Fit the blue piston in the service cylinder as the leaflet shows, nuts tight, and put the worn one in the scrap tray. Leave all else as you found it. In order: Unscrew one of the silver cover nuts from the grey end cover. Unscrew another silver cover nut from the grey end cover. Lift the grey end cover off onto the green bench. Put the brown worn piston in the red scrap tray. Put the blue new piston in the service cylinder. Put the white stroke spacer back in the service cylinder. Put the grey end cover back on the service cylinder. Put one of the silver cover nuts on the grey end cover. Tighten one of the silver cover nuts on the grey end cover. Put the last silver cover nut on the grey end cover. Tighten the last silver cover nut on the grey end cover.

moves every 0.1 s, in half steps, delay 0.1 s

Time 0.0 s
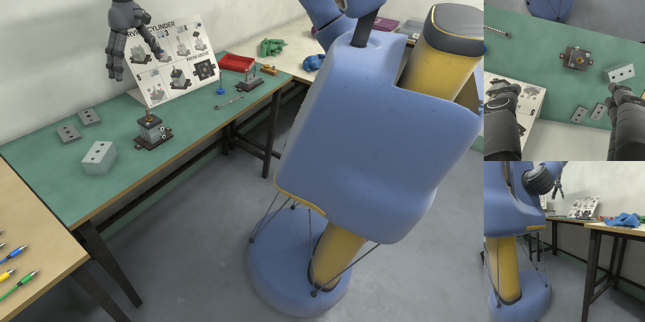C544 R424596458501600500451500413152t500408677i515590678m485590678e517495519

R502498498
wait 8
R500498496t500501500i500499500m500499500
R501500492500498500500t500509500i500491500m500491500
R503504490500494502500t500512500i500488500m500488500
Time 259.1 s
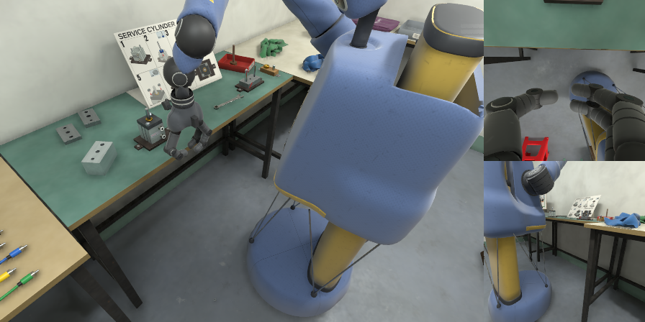C544 R468644405500600501563499578019t500479659i515520660m485520660e500504496

R511514471
R506506485
hold
hold
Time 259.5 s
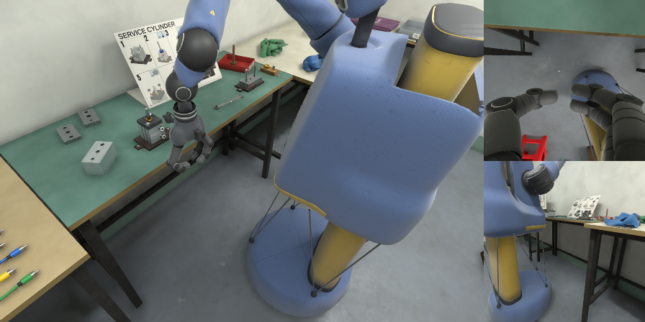C544 R471647398500600500561500579019t500479659i515520660m485520660e497507490

hold
hold
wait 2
R500498500
R500498502 B499501500
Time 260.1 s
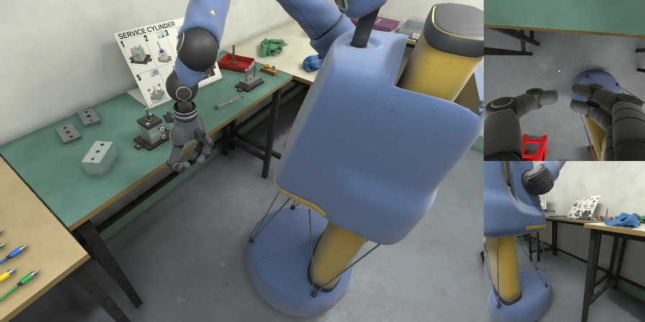C544 R471647398500600500561500579019t500479659i515520660m485520660e497507491

R500498504 B498502500
R500498504 B498502500
R500498504 B498502500
R501498506 B498503500
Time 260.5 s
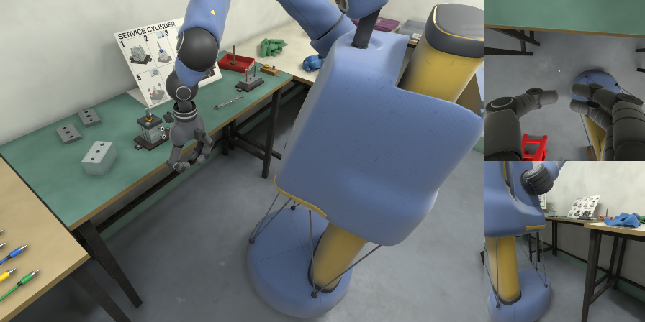C544 R471647398500600500561500579019t500479659i515520660m485520660e497507491

R501498508 B498504500
R499500508 B497504500
R499500510 B496504500
R501498510 B496504500
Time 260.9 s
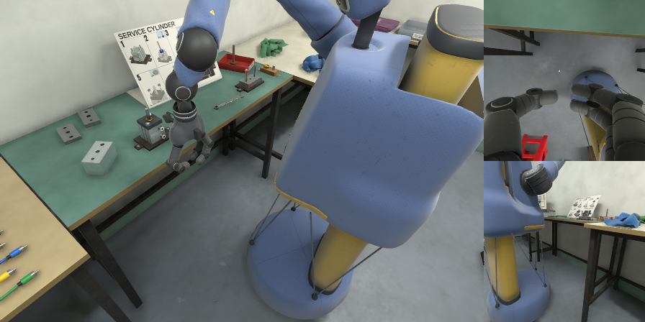C544 R470647398500600500561500579019t500479659i515520660m485520660e498507491

R499498510 B496505500
R497498512 B496505500
R498498514 B496506500
R500498516 B495506500
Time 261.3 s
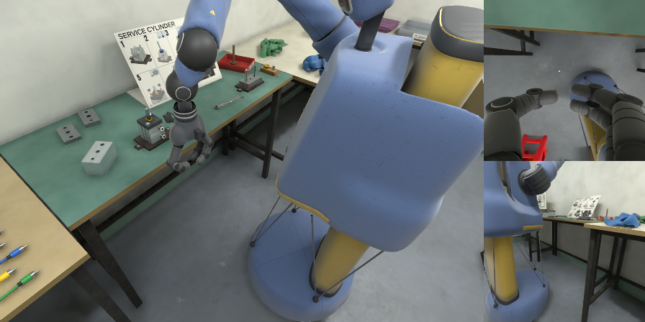C544 R470647398500600500561500579019t500479659i515520660m485520660e499507490

R500498514 B495507500
R500498516 B494507500
R498498516 B494507500
R498498518 B494508500
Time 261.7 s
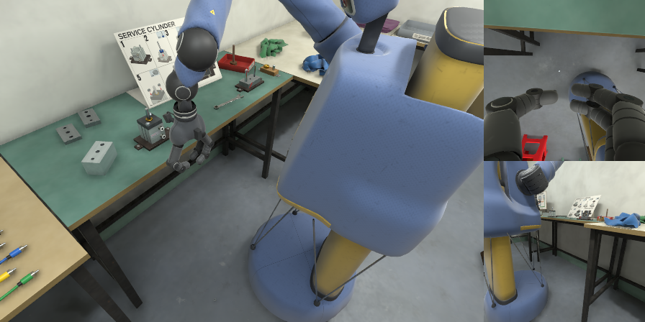C544 R471647398500600500561500579019t500479659i515520660m485520660e500507490

R496498521 B494508500
R496498519 B493508500
R498498520 B493509500
R498498522 B493509500
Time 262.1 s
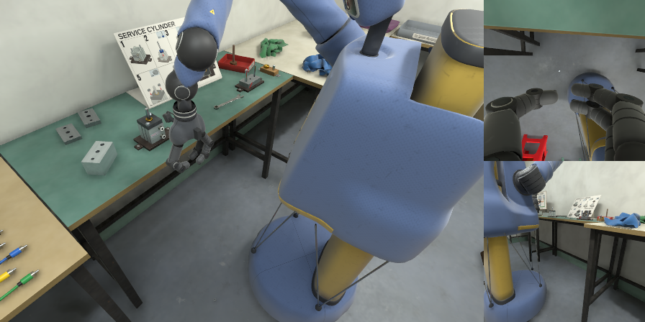C544 R470647398500600500561500579019t500479659i515520660m485520660e502506489

R496498523 B492509500
R496498523e508496515 B492510500
R496498523 B492510499
R496500523 B492510499
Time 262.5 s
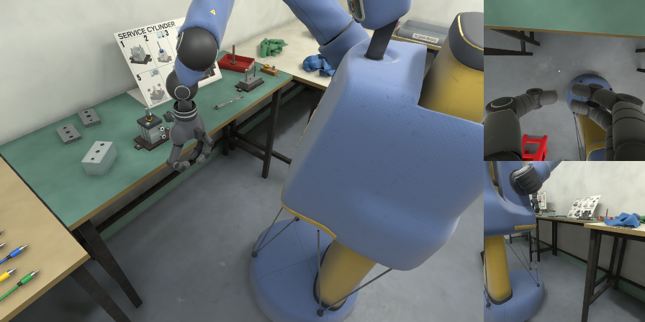C544 R470647398500600500561500579019t500479659i515520660m485520660e504506488

R497500526 B491511500
R495498527 B491511500
R497498526 B491511500
R497498526 B491511500
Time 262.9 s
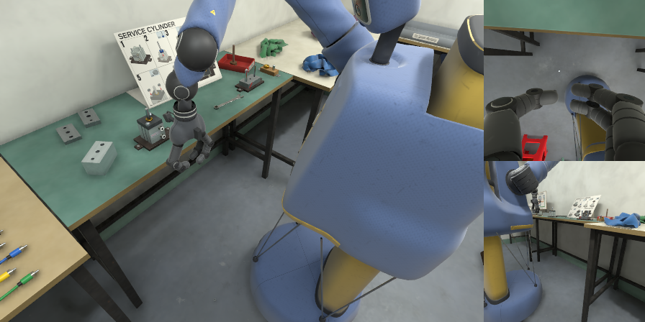C544 R470647398500600500561500579019t500479659i515520660m485520660e507506487

R495498527 B491512500
R495498529 B491512500
R495498529 B490512500
R495498529 B490512500
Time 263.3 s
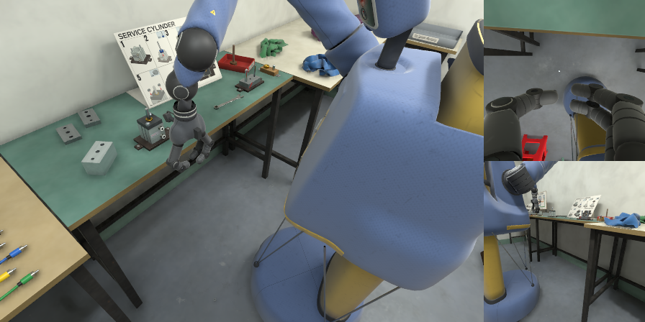C544 R470647399500600500561500579019t500479659i515520660m485520660e510506486

R495498529 B490512500
R495498531e512496519 B490513500
R495498531 B490513500
R495498529 B489513500
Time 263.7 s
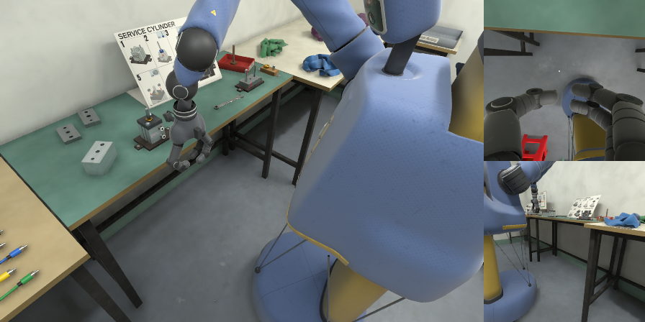C544 R470647399500600500561500579019t500479659i515520660m485520660e514505484

R495498531 B489513500
R495498531 B490513500
R496500533 B489513500
R495500531 B489513500
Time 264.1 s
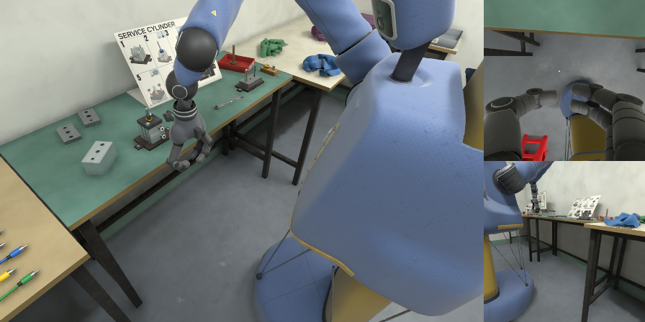C544 R470647399500600500561500579019t500479659i515520660m485520660e518505482

R495496531 B490513500
R494498533 B489514500
R494498533 B489514500
R495498531 B489513500
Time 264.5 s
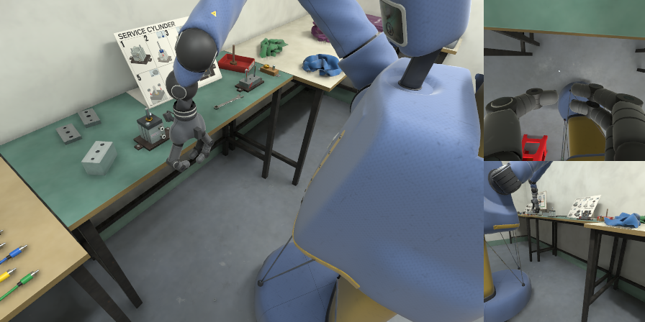C544 R470647399500600499561500579019t500479659i515520660m485520660e521506480

R496498533 B489514500
R496498533e514498517 B489514500
R493498531 B489513500
R495498531 B489513500
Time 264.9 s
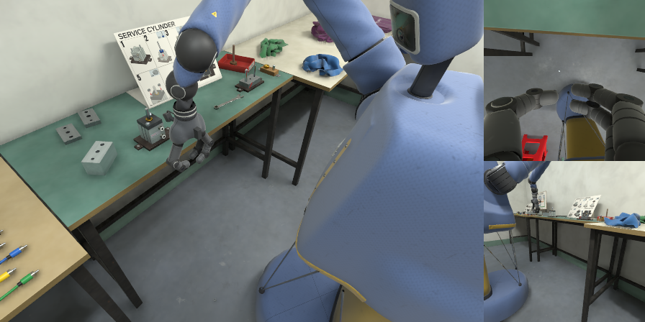C544 R470647399500600500561500579019t500479659i515520660m485520660e526505477

R496498533 B489514499
R496498533 B489514499
R493498531 B489513500
R495498531 B490513500
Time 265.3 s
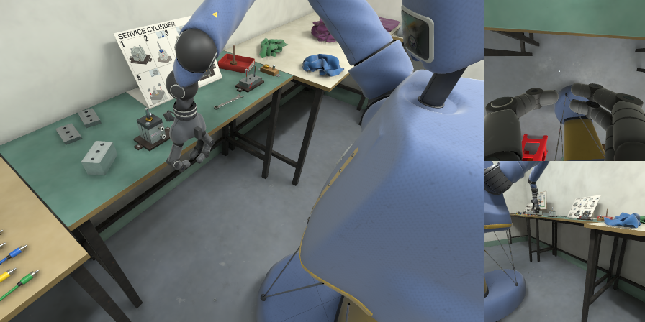C544 R470647399500600499562500579019t500479659i515520660m485520660e530506474

R496498533 B490513500
R493498531 B489513500
R495496529 B489513500
R495496531 B490513500
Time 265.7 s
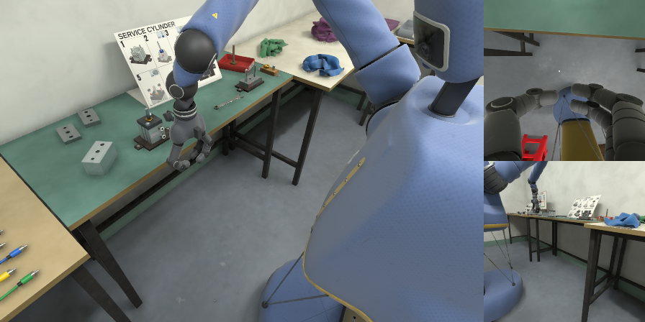C544 R470647399500600499562501579019t500479659i515520660m485520660e534506471

R495498531e511498511 B490513500
R495500531e511498511 B490513500
R495496527e509504513 B490512500
R495498529 B490512500
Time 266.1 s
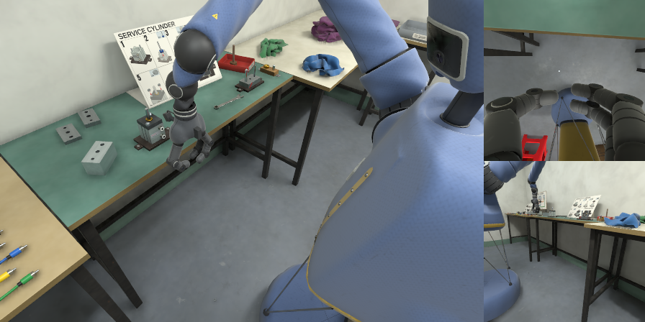C544 R470647399500600499561500579019t500479659i515520660m485520660e538506467

R497498528 B491512500
R495498527 B491512500
R495498525 B491511500
R497496526 B491511500
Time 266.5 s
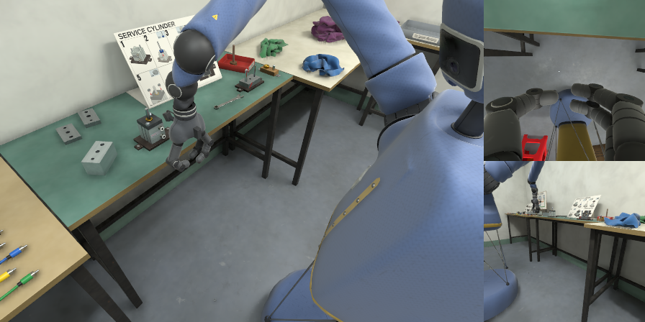C544 R470648399500600499561501579019t500479659i515520660m485520660e542507464

R497496526 B491511500
R497498525 B491511500
R497498525 B491510500
R496498523 B492510500
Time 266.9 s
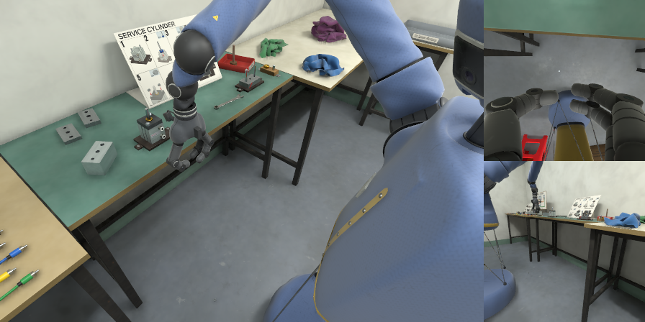C544 R470647399500600499562500579019t500479659i515520660m485520660e545507461

R496498523 B492510500
R496498521 B492509500
R498496520 B493509500
R498496520 B493509500
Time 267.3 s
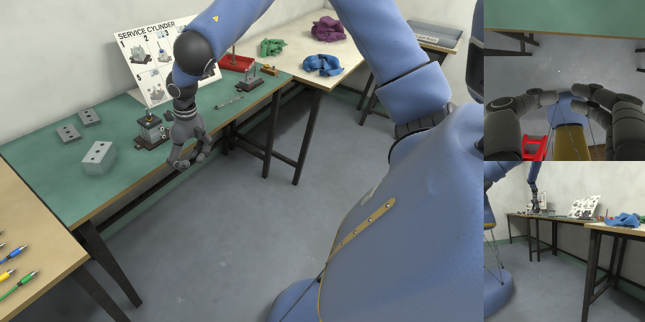C544 R470647399500600499562500579019t500479659i515520660m485520660e548508458

R496498521 B493509499
R496498517 B494508500
R496498517e502498502 B494508500
R498498516e504498502 B494507500
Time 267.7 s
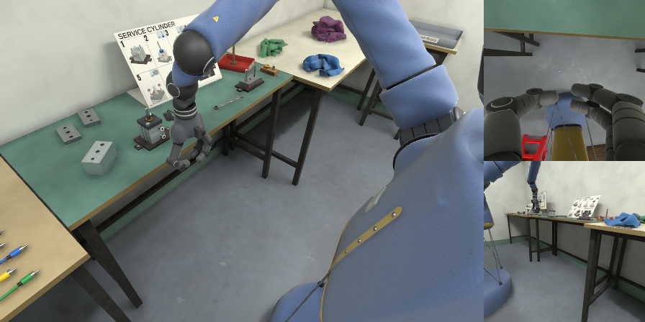C544 R470647399500600499561500579019t500479659i515520660m485520660e551509455

R500496514 B494507500
R500498514 B494507500
R498498514 B495506500
R497498512 B496506500
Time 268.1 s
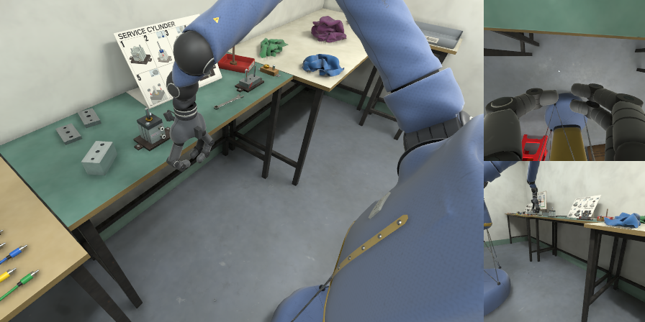C544 R471647399500600499562500579019t500479659i515520660m485520660e553508452

R497498512 B496506500
R499498510 B496505500
R499496510 B496504500
R499496508 B496504500
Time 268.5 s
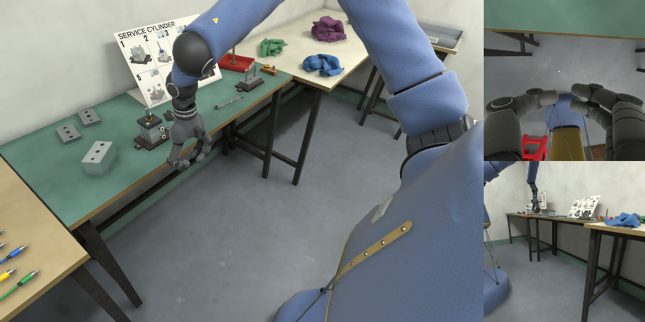C544 R470647399500600499562500579019t500479659i515520660m485520660e554509450

R499498506 B497504500
R499498506 B497504500
R499498506
R500498504 B498502500
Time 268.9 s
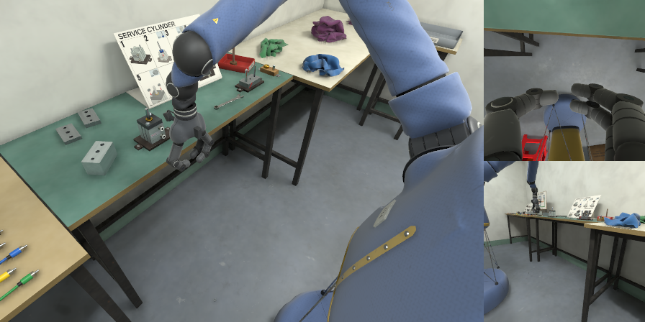C544 R470647399500600500562500579019t500479659i515520660m485520660e555509448

R500498504 B498502500
R500496500 B499502500
B499502500
hold
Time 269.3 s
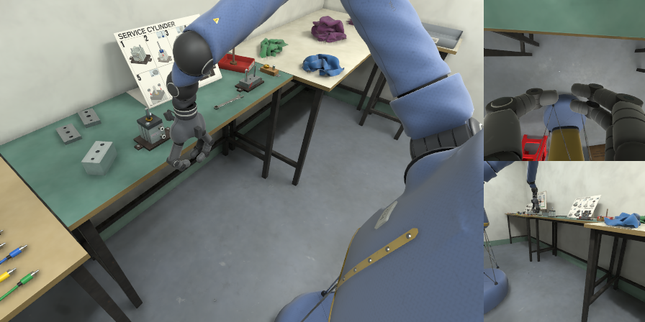C544 R470647399500600500562500579019t500479659i515520660m485520660e556509448

R500498498
R500498500
hold
hold
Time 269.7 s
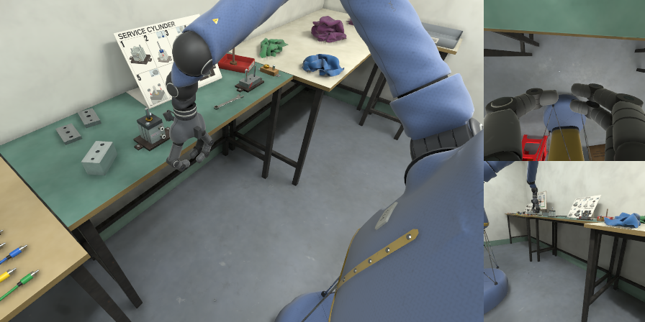C544 R470647399500600500562500579019t500479659i515520660m485520660e556509447

R505510489t500497500i500503500m500502500e490526517
R508526483e481546528
R514544476t500498500i500502500e472548521
R517556468
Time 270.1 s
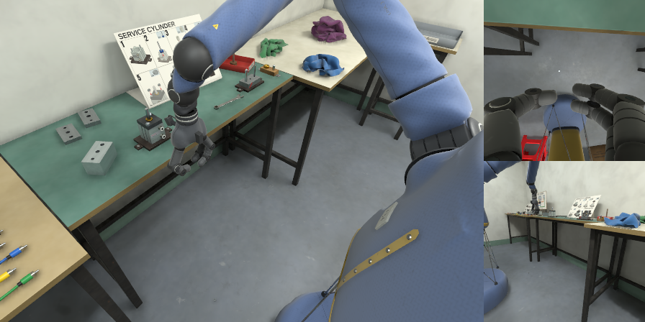C544 R471652397500600500562500579023t500476659i515522660m485522660e554513450

R520572460
R523584453
R523592453e445554494
R522594457e445554490
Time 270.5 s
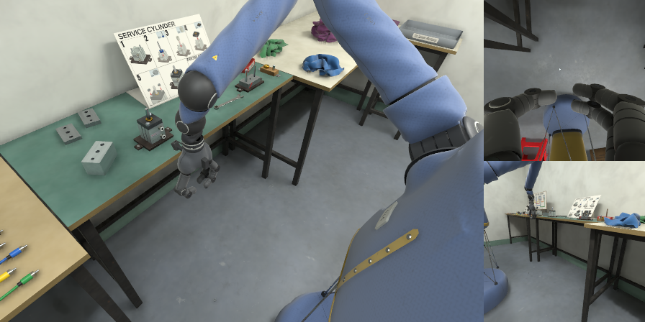C544 R476669388500600500562500579024t500476659i515522660m485522660e545523452

R522598459
R520596464
R519598468
R515598468e448572488
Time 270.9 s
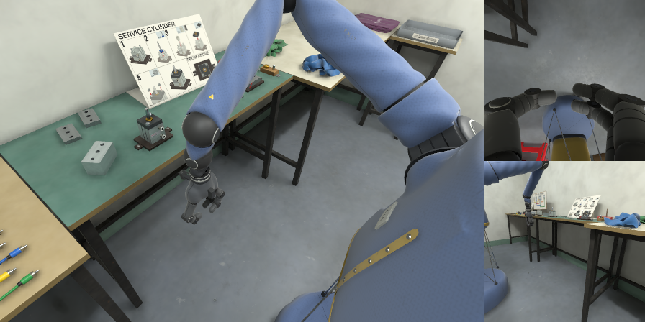C544 R480691380500600500562500579024t500476659i515522660m485522660e533536449

R513602470
R513602474
R512602481
R510604483e460586488
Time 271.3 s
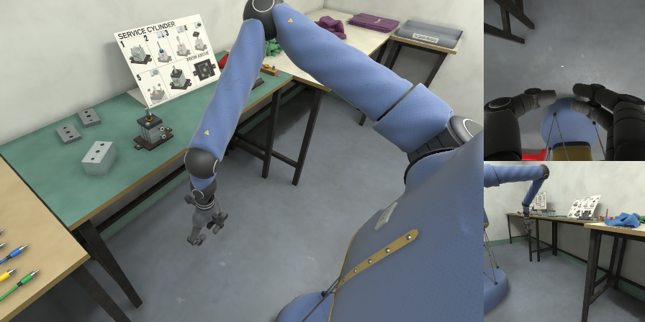C544 R483714374500600500562500579024t500476659i515522660m485522660e521553447

R506606485502500502500e460588482
R505604489e466588484
R505604491e475590491
R504602496e481590494
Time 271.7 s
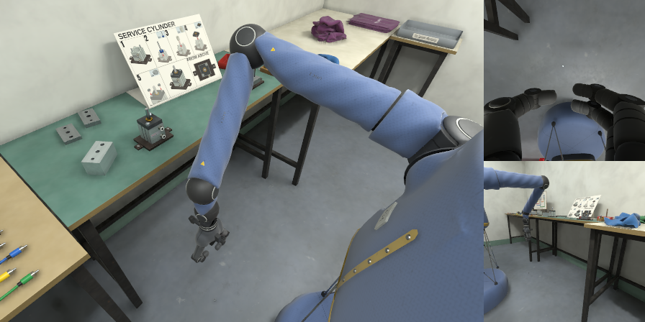C544 R484738371501600500562499579024t500476659i515522660m485522660e512573443

R502604498e483594490
R502604498
R502604500
R500604500e493588487
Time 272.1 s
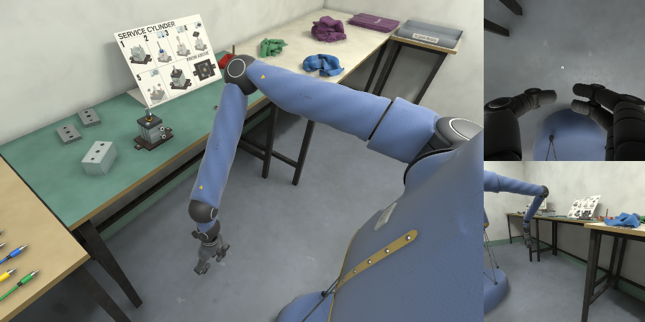C544 R484762370501600500562500579024t500476659i515522660m485522660e508593440

R500604500e494588483
R500604498e500594486
R502604500e523616508
R500598500e545632523
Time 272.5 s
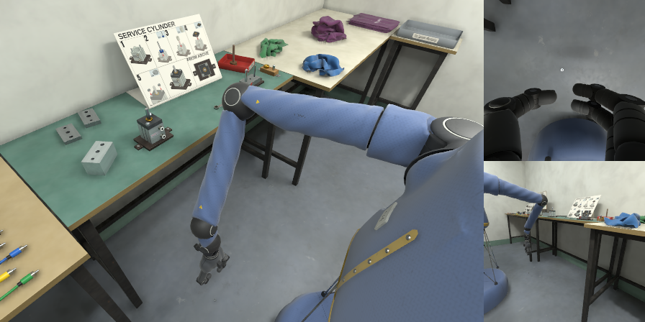C544 R484786370501600500562499579024t500476659i515522660m485522660e507613436

R502604502e552640518
R500604500e558638512
R502604500e567640509
R502602502e575638502
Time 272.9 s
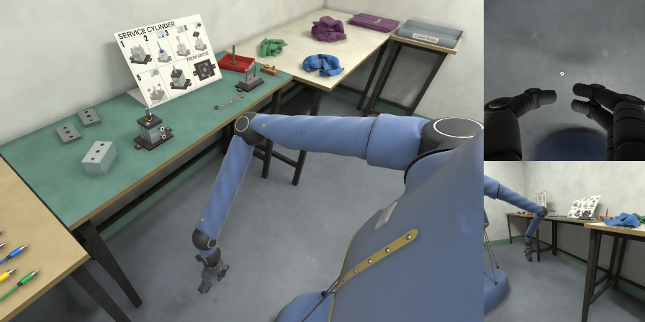C544 R484809370501600500562500579024t500476659i515522660m485522660e517642439

R502590504e563614491
R500576502e538578480
R500556500
R500536500500500502500
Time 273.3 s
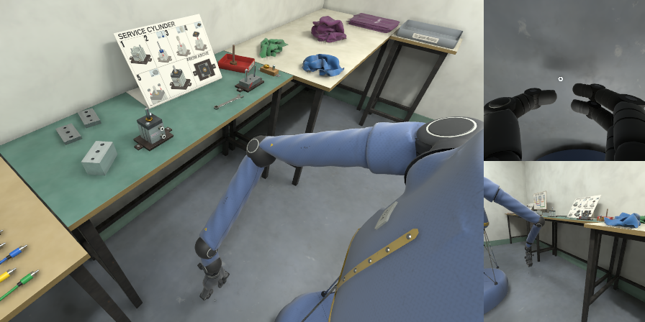C544 R484829371501600500562500579024t500476659i515522660m485522660e529666437

R500518500
hold
hold
hold
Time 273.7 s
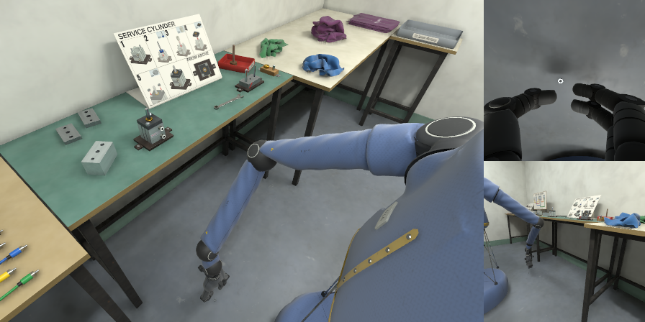C544 R484832371500600500562500579024t500476659i515522660m485522660e530669434

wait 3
R498496500
hold
R500498500
hold
hold
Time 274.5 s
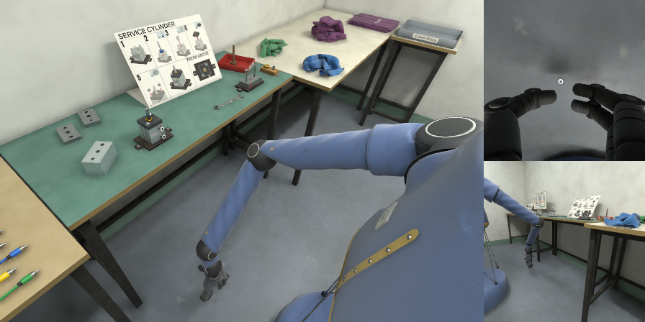C544 R484832371500600500562500579024t500476659i515522660m485522660e530669434

R500512496t500501500i500499500m500499500
R497528492500502500500
R497546490500504500500
R499558490500506500500t500501500i500499500
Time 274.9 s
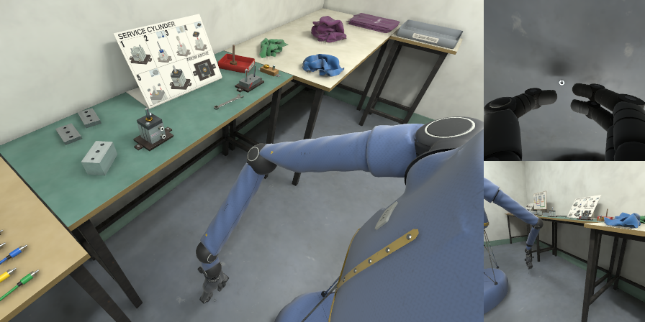C544 R484837370500600500563500578022t500477659i515522660m485522660e530672432

R499562490500506502500
R499554494502504502500
R500540498
R500526498500502502500
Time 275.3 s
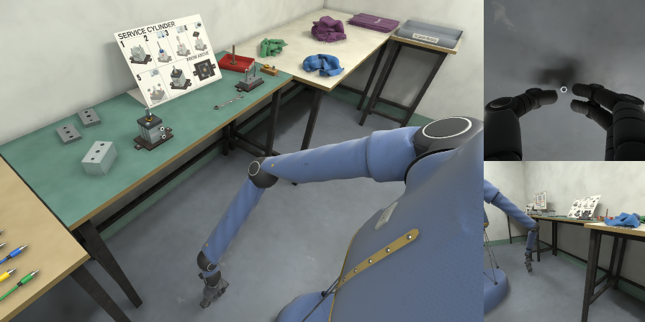C544 R484850368501600500565500576021t500477659i515521660m485521660e531681423

R500512500
hold
hold
hold
R498504502
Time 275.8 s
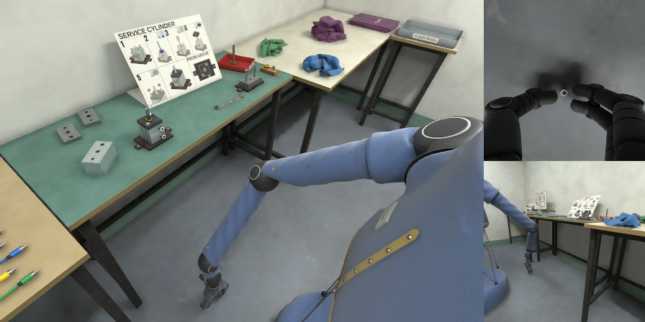C544 R483853368500600500566500575021t500478659i515521660m485521660e532683421

R496512502
R498518500
R498518500
R498514500
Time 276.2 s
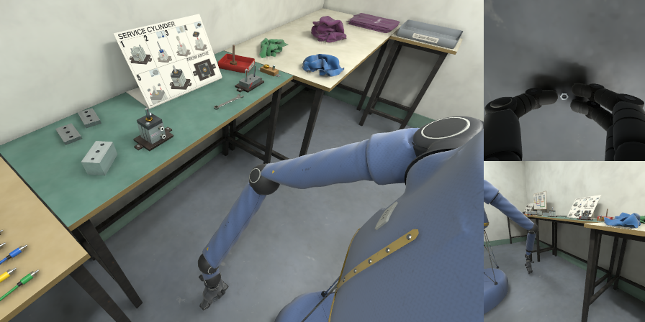C544 R483856368500600500566500575021t500478659i515521660m485521660e532685419

R500512502
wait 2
R502502500
Rt500503500i500496500m500496500
Rt500504500i500495500
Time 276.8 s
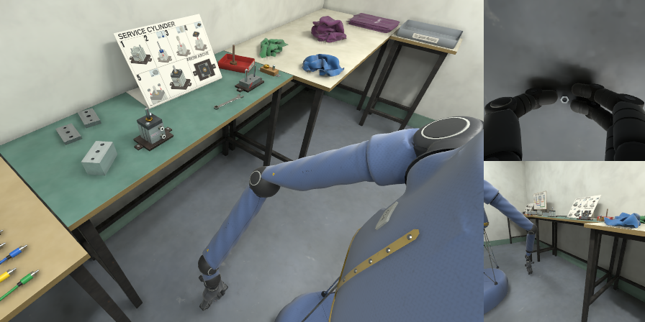C544 R483858368500600500566500575021t500477658i515521660m485521660e532687417

hold
Rt500504500i500495500m500496500
Ri500496501m500496501
Rt500503501i500496501m500496501
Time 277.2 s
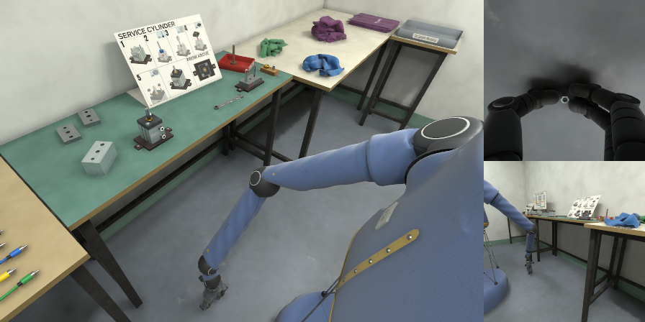C544 R483858368500600500566500575014t500481658i515516660m485518659e532687417

Rt500503501i500495501m500496501
Rt500504500i500495500m500495500
R502502500t500504500i500495500m500495500
Rt500499500i500498500m500499500
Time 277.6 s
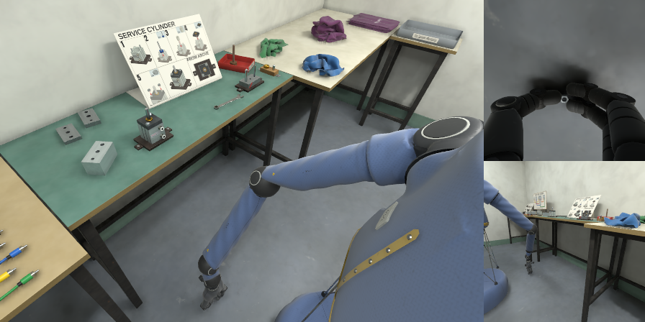C544 R483858368500600500566500575006t500484659i515511660m485514660e532686417

Rt500501499i500500499m500498499
Rt500503497i500499498m500497498
R502500500t500503498
R502492500m500497499
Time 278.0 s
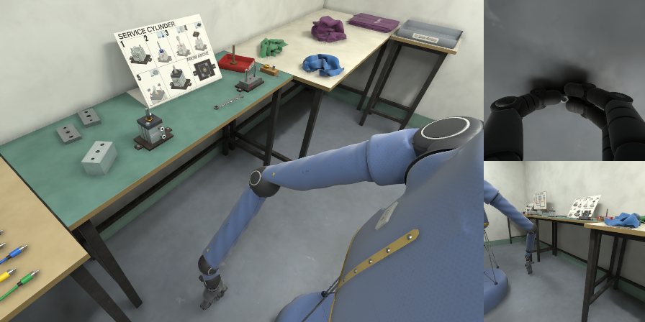C544 R483858368500600500566500575004t500485658i515509659m485513660e532687417

R502484500i500499500
R500480500t500502500m500497499
R500478500
R500474500i500499500m500497499
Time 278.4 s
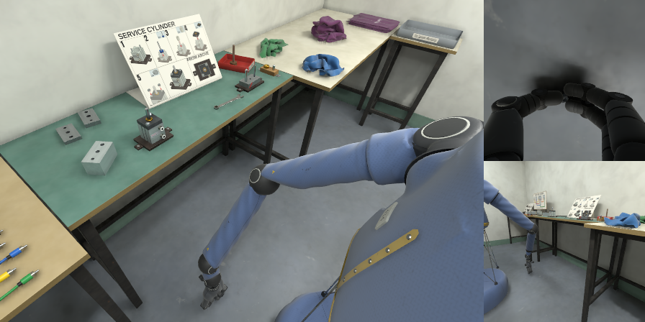C544 R483856368500600500566500575001t500487657i515508659m485512660e532685419

R498474500m500496498
R500484498i500499500
R502494500t500502500
hold
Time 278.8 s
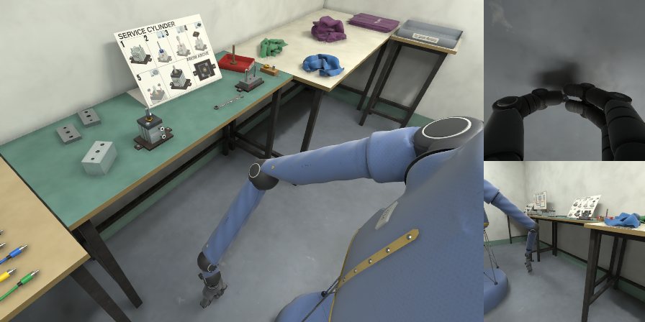C544 R483851368500600500566500575000t500487657i515507659m485512660e532682422

Ri500499500m500495498
R500500500
R500508500
R500516500
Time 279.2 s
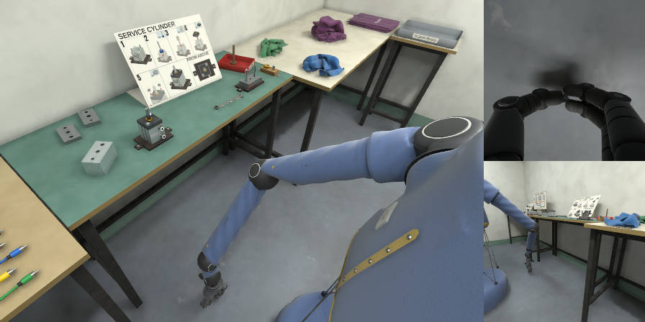C544 R483851368500600500566500575000t500488657i515506659m485512661e532682422

R500520500
R500518498
R498514500
R500508500t500501500
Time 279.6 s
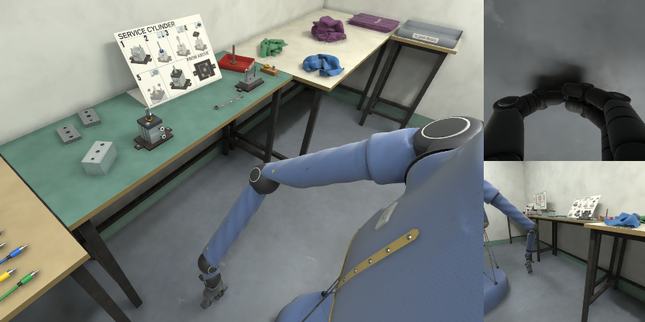C544 R483856368500600500566500575000t500488658i515506658m485512661e532685419

R500504500m500498499
Rt500499500i500501500m500501500
Rt500498500i500503500m500502500
Rt500496500i500504500m500504500
